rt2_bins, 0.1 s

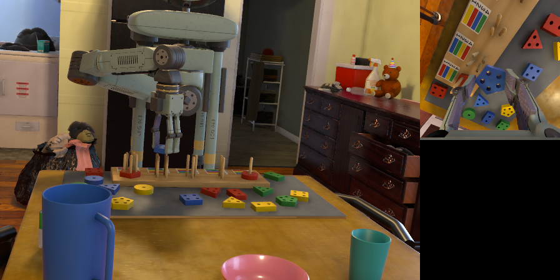R 600 -92 132, 0 0 -100, 81 59 0, 57. Base. Camera 2036 -239 451, -96 19 -20, 17 98 8

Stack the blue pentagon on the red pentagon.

0 121 112 127 128 127 131 154 128 128 128
